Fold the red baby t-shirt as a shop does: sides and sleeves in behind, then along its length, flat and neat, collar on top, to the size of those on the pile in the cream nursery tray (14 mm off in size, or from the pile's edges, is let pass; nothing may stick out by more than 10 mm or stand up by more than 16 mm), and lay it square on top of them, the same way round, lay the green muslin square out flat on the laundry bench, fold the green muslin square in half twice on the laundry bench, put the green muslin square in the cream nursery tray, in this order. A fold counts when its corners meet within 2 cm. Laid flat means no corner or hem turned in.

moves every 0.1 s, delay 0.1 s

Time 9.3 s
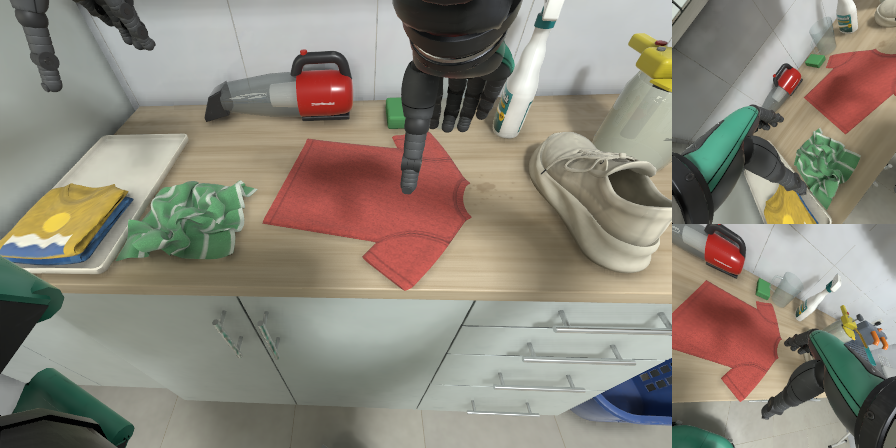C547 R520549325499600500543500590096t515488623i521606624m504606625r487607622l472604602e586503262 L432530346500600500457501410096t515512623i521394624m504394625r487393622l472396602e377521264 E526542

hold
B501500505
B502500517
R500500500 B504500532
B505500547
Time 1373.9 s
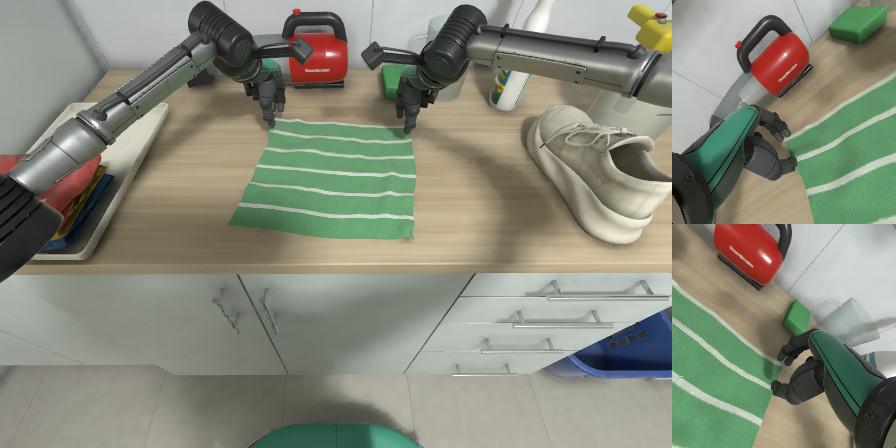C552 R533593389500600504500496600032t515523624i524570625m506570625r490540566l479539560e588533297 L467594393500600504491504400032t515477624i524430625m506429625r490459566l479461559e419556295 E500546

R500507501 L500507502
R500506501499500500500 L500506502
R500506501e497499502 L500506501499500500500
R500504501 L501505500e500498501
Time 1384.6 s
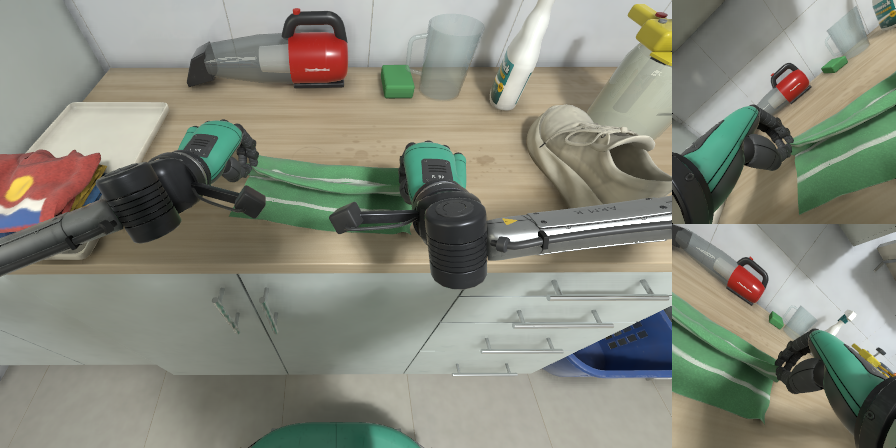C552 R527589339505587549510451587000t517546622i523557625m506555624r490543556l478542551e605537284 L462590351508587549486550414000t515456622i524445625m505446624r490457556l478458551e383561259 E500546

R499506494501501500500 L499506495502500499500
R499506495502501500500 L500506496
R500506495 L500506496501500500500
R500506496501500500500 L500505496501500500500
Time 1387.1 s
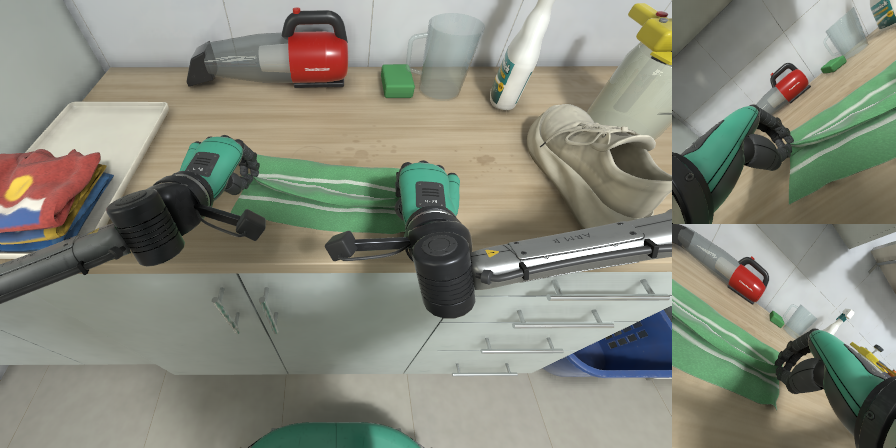C552 R527595337506585553510447584000t517546622i523557625m506555624r490543556l478542551e603540286 L462595350509584553486554417000t515456622i524445625m505446624r490457556l478458551e383563256 E500546

R500503500 L500503500
R500502500
hold
hold
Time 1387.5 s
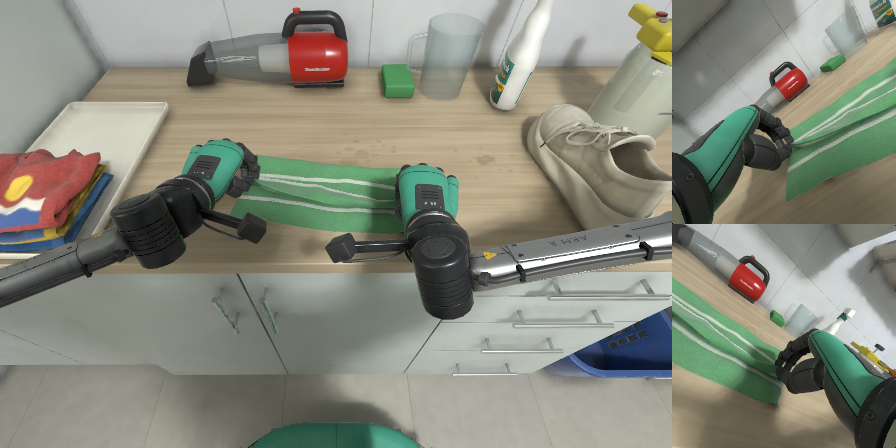C553 R527596337506585553510447584000t517546622i523557625m506555624r490543556l478542551e603541286 L462596350509585553486553417000t515456622i524445625m505446624r490457556l478458551e383563256 E500546

R500499499501499500500 L500499500501498500500
R500498499502498500500t500506498i499494498m500497499r500499502l500499501 L500498500503497499500t501493497i499505498m500503499r500501502l500501501
R501498500503498500500t499496501i500499499m500502500r500499503l500499503 L501498499503497499500t500503501i500499500m501498501r500504504l501502503
R501498500t498489502i500502500m501505501r500497508l501497506 L500498499502497500500t500509502i500496500m501495501r500502508l501502507
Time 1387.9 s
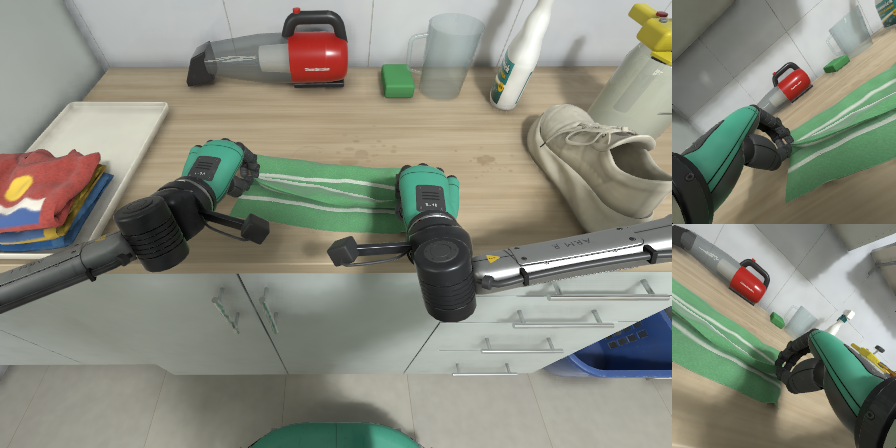C553 R527595337505584555508445583000t517545622i523557625m506555624r490543557l478541551e603541286 L461596350508583555488556418000t515456622i524445625m505446624r490458557l478459552e383564256 E500546

R501498499502500499500t498485503i500505501m501508502r500499505l501498507 L500498499502498500500t500513502i500493500m501491501r500501507
R501498499502500499500t499489502i500504501m500505502e498499501 L499498500502498500500t500509502i500496501m500495501r500500505
R501499499502501500500t500492501i500505501m500505501r500500502e498498502 L499498499502499500500t500507501i500495501m500494501r500500502l500500502
R501498499503501500500t500498500i500502500m500501500l500500501 L499499499503500500500m500497500r500500501
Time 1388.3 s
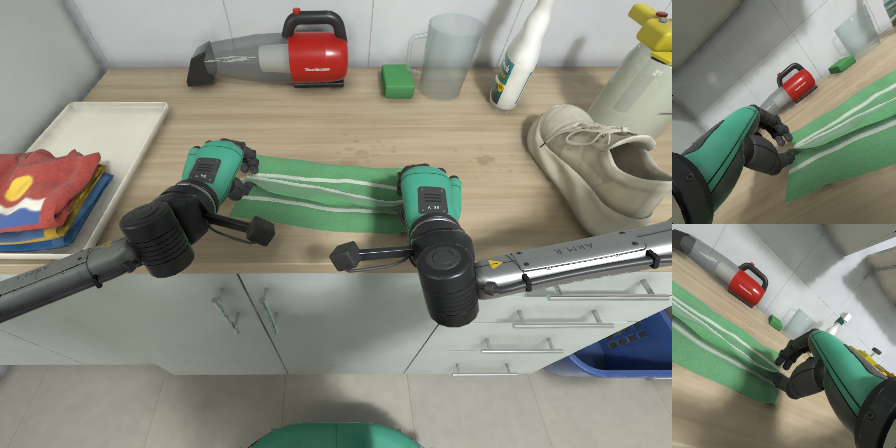C552 R527595337506582557508443582014t515532624i523561626m506562626r490541563l479539559e603541285 L461595350506581558491558419014t515468624i524439625m506439625r490460565l479461558e384566255 E500546

R502499499503501500500t500497500i500504500m500504500r500500502l500500501 L498499498503500499500t500504500i500496500m500496500r500500501l500500501
R504499498502501500500t500499500i500502500m500501500r500500502 L496499498502500499500t500501500i500499500m500499500
R506498498t500497500i500504500m500503500 L494498499501500500500t500503500i500497500m500497500
R508498499i500502500 L492498499m500498500
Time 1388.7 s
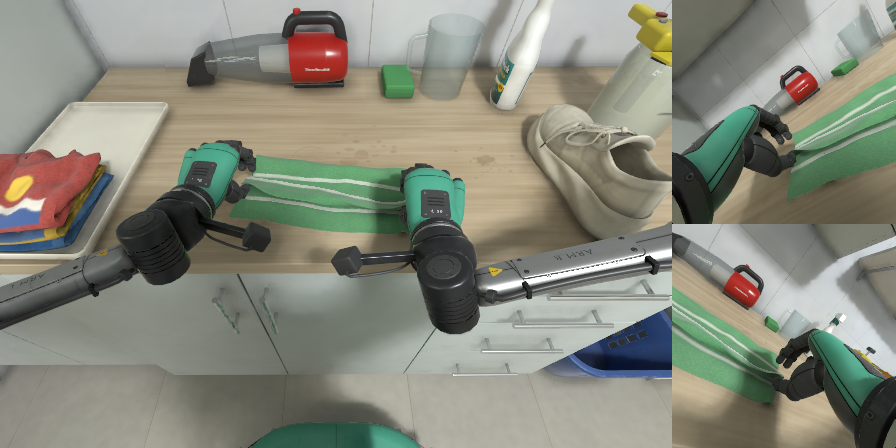C552 R529594337507580560509440579020t515529624i523565626m506565626r490541565l478539560e603541285 L460594349507579561491561421021t515471625i524435626m506435625r490460566l478461559e383565254 E500546

R510498499t500496500i500503500m500503500 L490498499t500503500i500497500m500497500
R512498499t500498500i500501500 L489498499m500499500
R513497499499500500500t500497500i500502500m500503500 L488498498499500500500t500503500i500498500m500498500
R513497499498500500500 L488497499498500500500t500502500i500498500
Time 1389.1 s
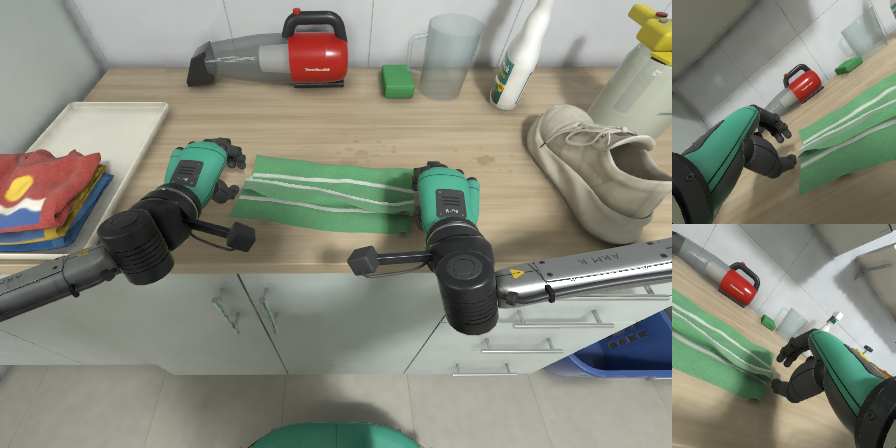C552 R533593336507580560509440579027t515526624i523568626m506568626r490541566l478539560e607540282 L456594349507579561491561421026t515474625i524432626m506432625r490460566l478461559e381562251 E500546

R508496501497500500500 L492495501497500501500
R502494503495500500500 L497493502495501501500
R500491505493500501500e502488499 L500491503493501501500
R500489506492500501500 L501489504492500501500e499491510
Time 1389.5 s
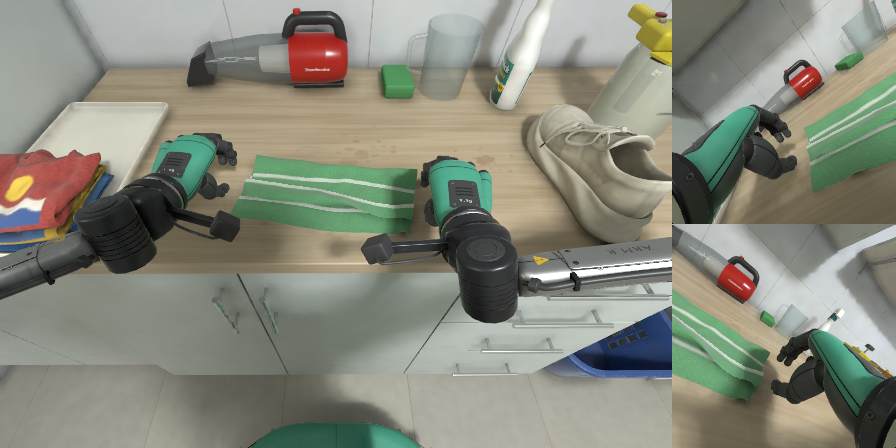C552 R536591337506584555509445583030t515524624i523569626m506569626r490541566l478539560e611538278 L453591349507583556490556418029t515475625i524431626m506431625r490460566l478461559e379558251 E500546

R500488506492500501500 L501487503491500501500
R500487506491500501500 L501486503491501501500
R499487506491500501500 L502487503491501501500
R499487507491499501500 L501487504491501502500
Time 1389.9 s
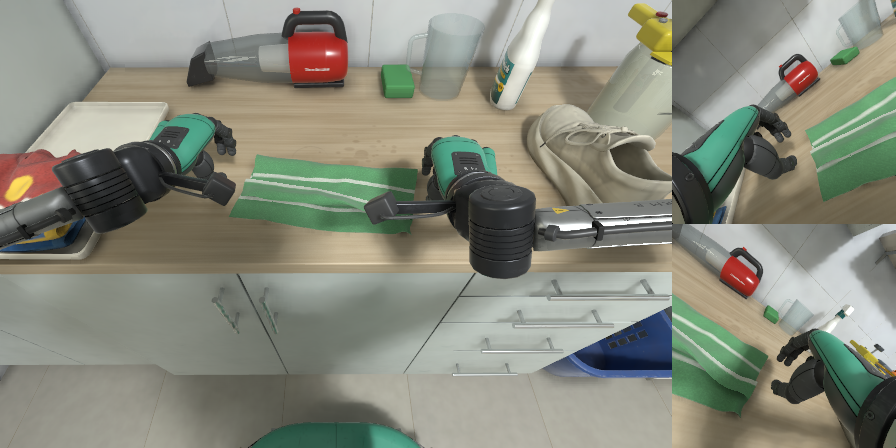C552 R536586339505590543510457589030t515524624i523569626m506570626r490541566l478539560e612532277 L453586350506590544489544411030t515475625i524431626m506431625r490460566l478461559e379554255 E500546

R500488507491500501500 L500488505491501502500
R500488506491500501500 L501488504492501501500
R500490505493500501500 L501489503493500501500
R500492504495500500500 L501491502494500501500
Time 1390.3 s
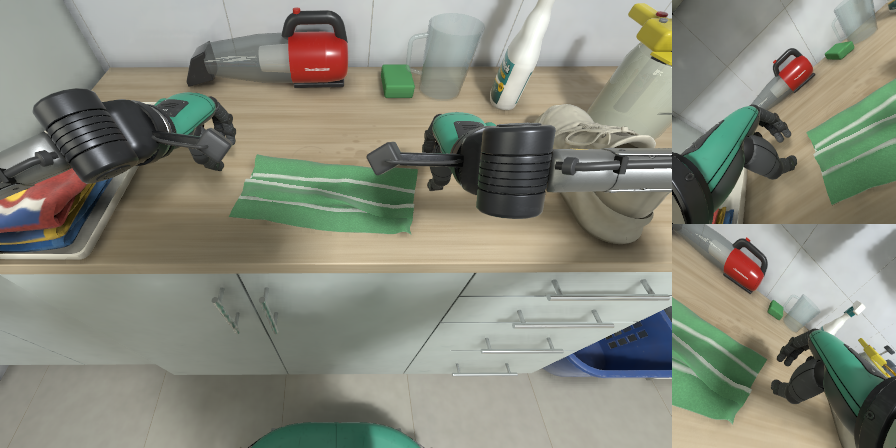C553 R535581341503595531510469595030t515524624i523569626m506570626r490541566l478539560e612528277 L454581351504595532487532406030t515475625i524431626m506431625r490460566l478461559e380553260 E500546

R500495502497500500500
L500499500499500500500
R500499500
hold
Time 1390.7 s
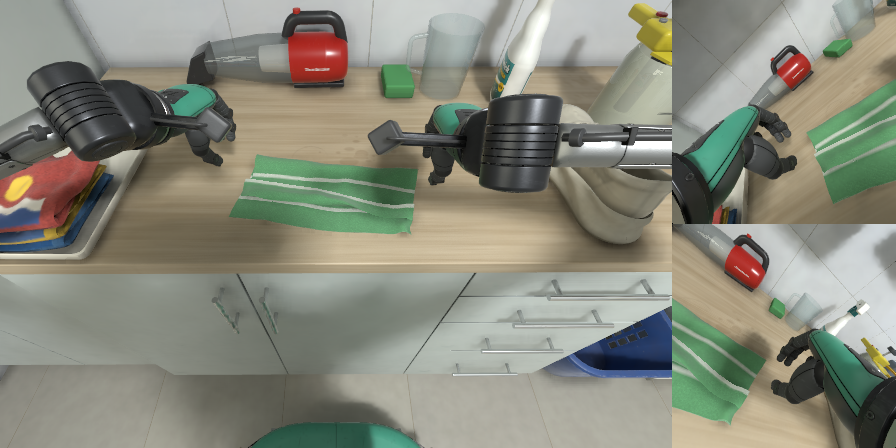C552 R535580342503596527510473596030t515524624i523569626m506570626r490541566l478539560e612527277 L454580352504596528487528405030t515475625i524431626m506431625r490460566l478461559e382552263 E500546

Rt500501500m500499500 Lt500499500i500501500m500501500
R498502501499500501500 L502501502499500499500
R496504502498499502500i500499500 L504503503497500499500t500498500i500502500m500502500
R495505503497499503500t501505499i500496499m500497499l500500499 L506505504496500499500
R495505504496500503500t500502500i500497500m500497500l501500500 L507506505496500498500t500497500i500503500m500502500
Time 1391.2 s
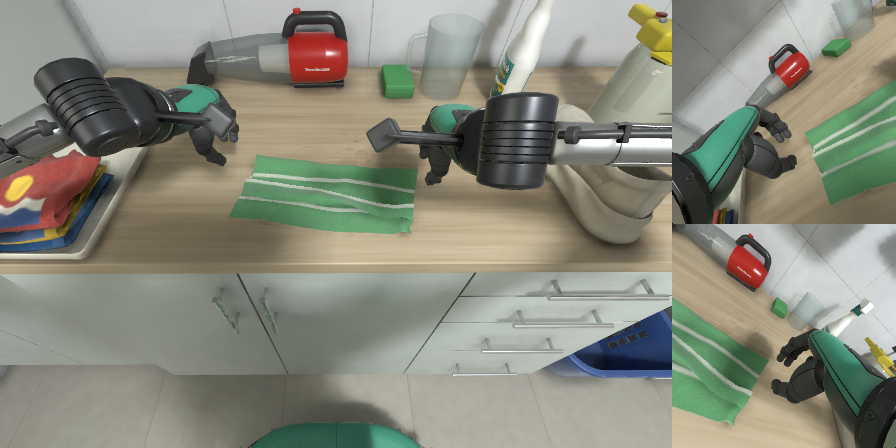C552 R534581343501597525510475596028t515525624i523568626m506569626r490541566l478539560e612527278 L455581352505597525487526404027t515474625i524432626m506432625r490460566l478461559e382553264 E500546

R494506504495500503500t500505499i500497499m500497499 L508506506495500497500t500494499i500503499m500502499
R493507504495500504500t500500501i500499500m500499500 L508507506494500497500t500498500i500503500m500502500
R494507504495500504500t500503499i500498499m500498499 L509508506494500498500t500495498i500503499m500502499
R494507505495500504500t501511497i499494499m500494498r500500498l500500498 L509507506495500498500t501488496i499507498m500506498r500500497l501500498
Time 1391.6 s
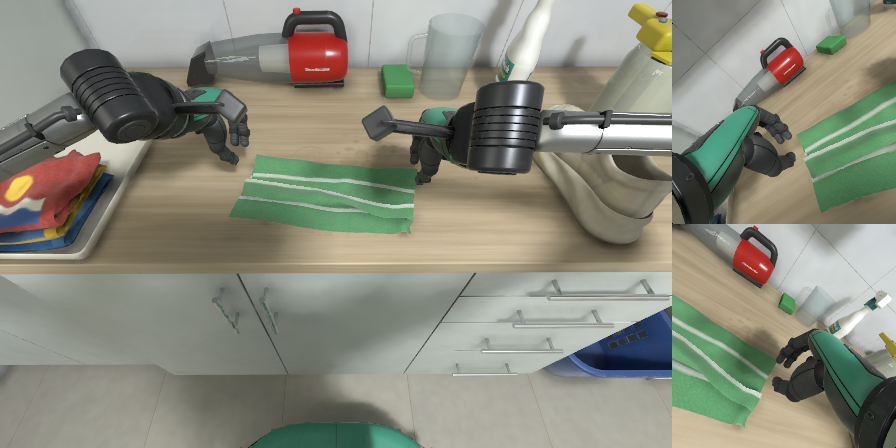C552 R531584344496598518511482598021t515529624i523565625m506566625r490541566l479539560e610528279 L459584355509598517488518402020t515470624i524435625m506435625r490460566l478461559e386555268 E500546

R493507504495500504500t500501500i500501500m500500501r500499500l499500500e495499505 L509507507495500497500t500501500i500501500m500500501r500499500l501500500
R492507504495500504500t501509498i500497499m500497499r500500499l500500499e496499505 L509508507494500497500t501493498i500503499m500503499r500500499l500500499
R493506505495500504500t499495502i501501501m500501501r500500501l500500501e497501504 L509507506494500497500t499506502i501498501m500499501r500500502l500500501
R493507504495499504500t500499501i501498501m500497500r500500501e498503503 L509508505494500498500t500501502i500502501m500504501r500500501l500500501
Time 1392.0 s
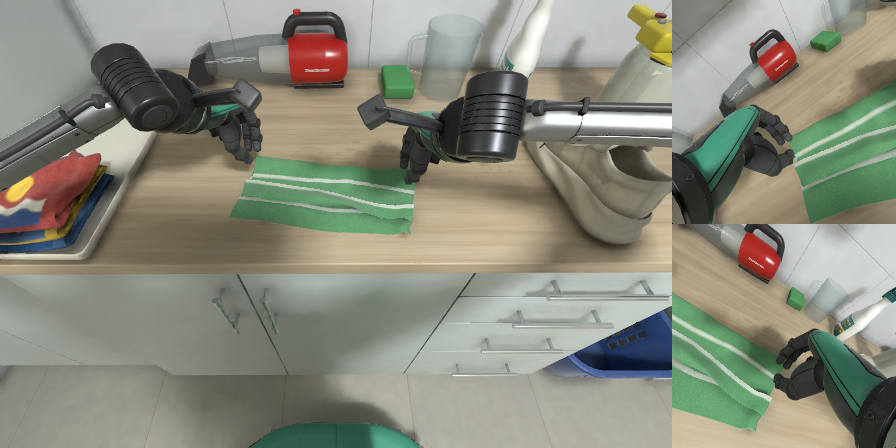C552 R528588346490599510512491599012t516536623i523562624m506562624r490540565l479539559e608528282 L463588358513599508488510401011t516464622i523439624m506438624r490460565l479461559e390557273 E500546

R494506504496500504500t499497502i500499501m500498501e496501504 L508506506495500498500t499502502r500500501
R495506504496500503500t501510498i499496499m500495499r500500499l500500499 L508506505496501498500i499500500m500501500
R495505503497500503500t503525491i498489496m499489495r500500497l501500498 L507505504497501498500t502482494i499509497m499508496r500500498l500500498
R496503502498500503500t500499500i500500501m500501500r500500501l501500500 L505503503497500498500t500499500i500501500m500501500r500500499l501500500
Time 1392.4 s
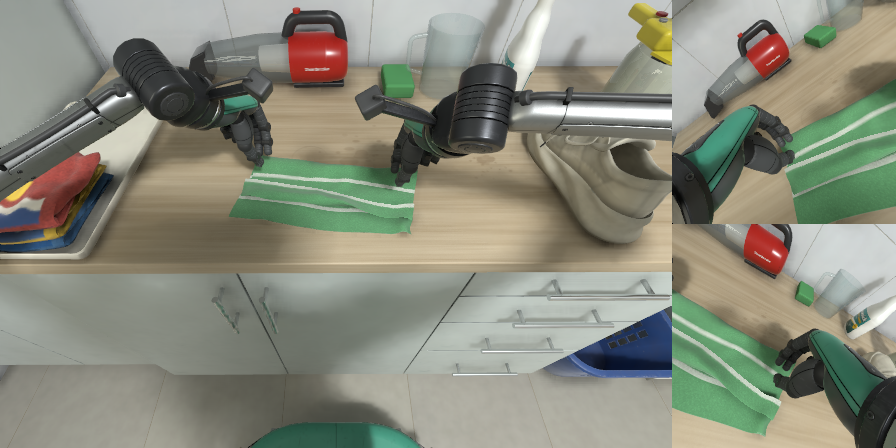C553 R525590348484599503512498599006t516538623i523560625m506559624r490540565l479539559e606529283 L467591359516599501488503401011t515466624i523440625m506440625r490460566l479461560e394559277 E500546

R498502501m500504502l500500501 L502502502t501493498i500504499m500504499r500500499l500500499
Ri501504502r500500502 Lt501490496i499505498m500506498r500500497l500500498
R500503500 L500502500t499505502i501498501m500498501r500500501l500500501
R500505500 L500505499
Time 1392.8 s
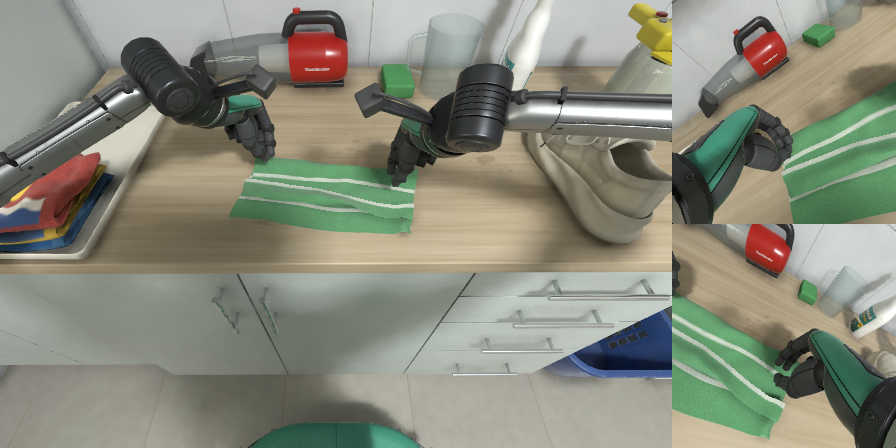C553 R524591348482598502512500599011t515535624i524560626m506560625r490540566l479539559e606529284 L468591360518598499488501401000t516455621i523445624m506447623r490460564l479461558e395560278 E500546

R500506500 L500506499r500500502
R500505500 L500506500r500500501
R501505499 L500506500
R500506499 L500506500
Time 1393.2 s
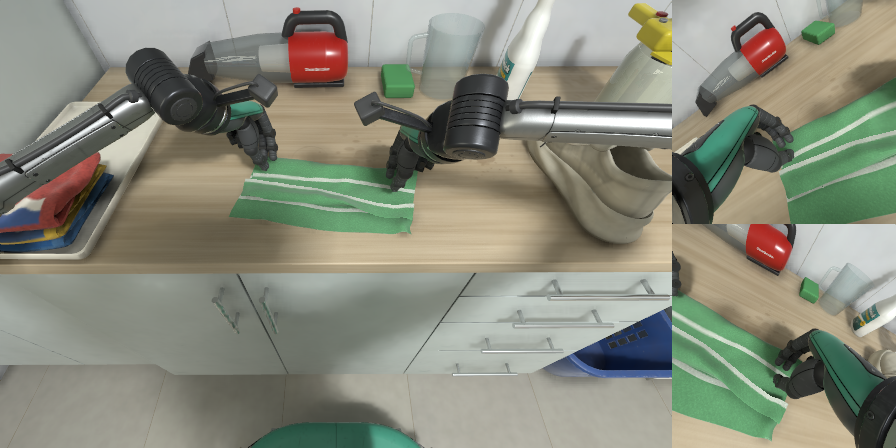C553 R524594348482598502512500599012t515534624i524561626m506560625r490540566l478539559e605530284 L468594360518598499488501401008t515464625i524442625m506441625r490460566l479461560e396561277 E500546

R500506499 L500506500
R500506500 L500506500
R500506500501500500500 L500505500
R500505500 L500505500
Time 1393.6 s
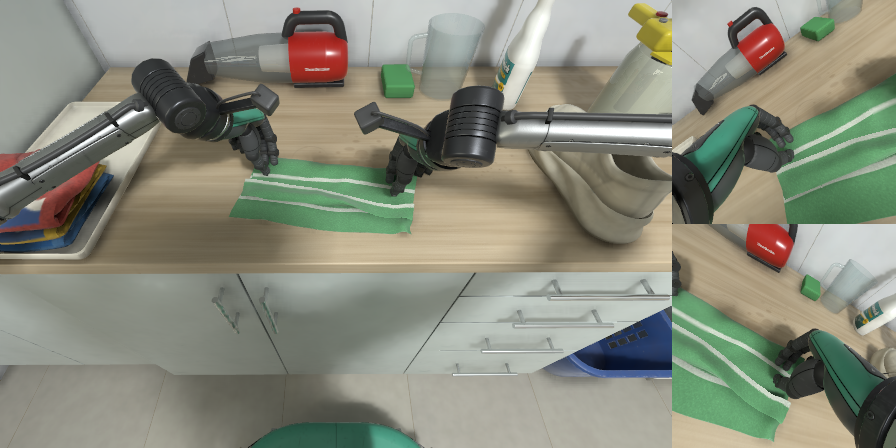C553 R524597348483598503512500599012t515534624i524561626m506561625r490540566l478539559e605532284 L468597360518598499488501401008t515465625i524442625m506441625r490460566l479461560e396562277 E500546

hold
hold
R500500499
hold
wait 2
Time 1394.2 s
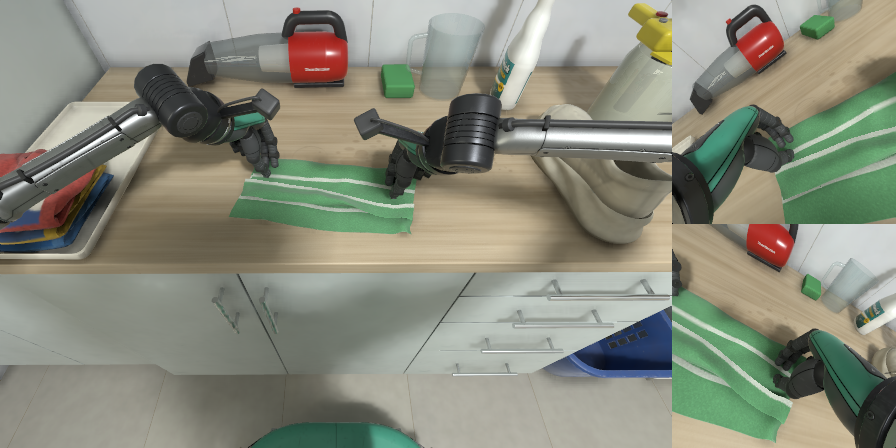C552 R524598348482598503512499599012t515534624i524561626m506561625r490540566l478539559e605533284 L468598360518598499488501401008t515465625i524442625m506441625r490460566l479461560e396562277 E500546

R500500500 L500500500499500500500
R500500500499500500500t500499500 L500500500498500500500t500501500i500499500m500499500
L500500500498500500500
R500500500t500498500i500502499m500502500 L500500500498500501500t500502500i500498500m500498500
R500500499 L500500499
